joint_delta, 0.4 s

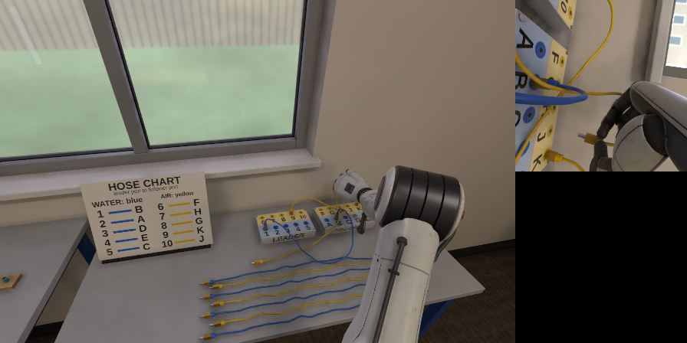R joints 37 37 98 117 40 140, 755 -415 134, 57 -65 -50, 78 62 10, 0, tips 23 52 156, 26 77 159, 9 65 89, -14 61 79, -32 60 72. Torso joints 469. Base. Camera 29 139 775, 82 -15 -56, -18 -98 0

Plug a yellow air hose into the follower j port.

R494524513568526382501t503513494i503487492m500500500r500500500l501500500 B500500500
